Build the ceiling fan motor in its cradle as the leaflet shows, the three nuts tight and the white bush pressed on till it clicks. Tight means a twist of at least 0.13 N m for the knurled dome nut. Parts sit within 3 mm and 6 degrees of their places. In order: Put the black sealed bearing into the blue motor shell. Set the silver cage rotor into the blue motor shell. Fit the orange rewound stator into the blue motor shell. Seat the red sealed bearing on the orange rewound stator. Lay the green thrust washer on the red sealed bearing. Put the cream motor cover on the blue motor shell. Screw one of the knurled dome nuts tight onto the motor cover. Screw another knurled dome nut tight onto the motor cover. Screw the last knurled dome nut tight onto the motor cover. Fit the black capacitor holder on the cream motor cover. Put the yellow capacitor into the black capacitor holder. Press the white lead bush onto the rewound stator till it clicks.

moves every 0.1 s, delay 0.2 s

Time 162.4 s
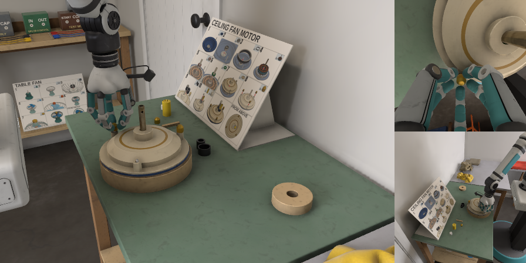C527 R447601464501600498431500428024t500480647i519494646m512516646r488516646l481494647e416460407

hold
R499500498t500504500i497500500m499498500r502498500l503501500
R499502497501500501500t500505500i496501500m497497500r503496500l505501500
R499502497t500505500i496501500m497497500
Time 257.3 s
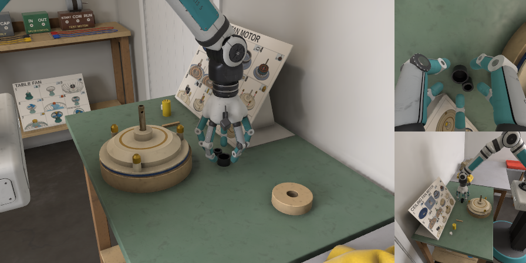C527 R515617454499600500445500584066t500459647i539488647m524533646r476533647l461487647e455482414

hold
hold
hold
Rt500504500i496501500m498498500r502497500l504501500
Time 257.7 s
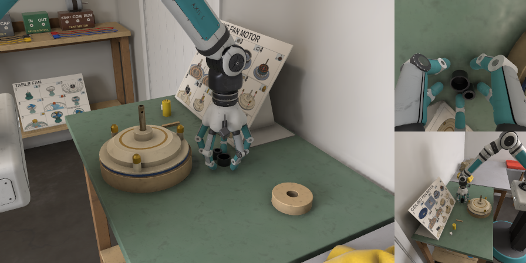C527 R515621454500600500446500584066t500459647i539488647m524533646r476533647l461487647e457484415

Rt500506500i494502500m497497500r503496500l505502500
Rm497496500r503496500l505502500
Rt500506500i494502500m498496500r503496500l505502500
Rt500506500i494502500m498496500r503496500l505502500
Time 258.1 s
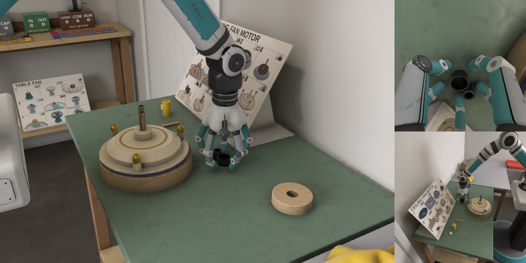C527 R515620454500600500446500584061t500462647i536488647m523531646r477531647l463488647e456484415

Rt500506500i494502500m497496500r503496500l505502500
Rt500506500i494502500r503496500l505502500
Rt500506500i494502500m497497501r503496500l505501500
Rt500506500i494502500m497496500r503496500l505501500
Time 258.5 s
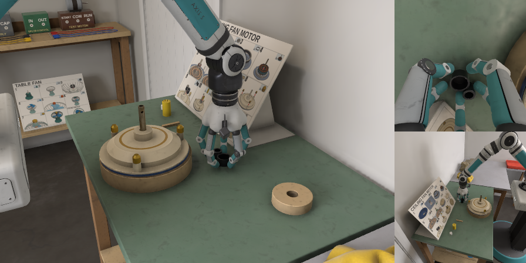C527 R515620454500600500446500584047t500470647i528491647m519526646r481526647l470491647e456484415

Rt500506500i494502500m500501500r501500500l505501500
Rt500500499i494502499m500501499l505502499
Rt500499499i498500499l505502499
Rl505502500
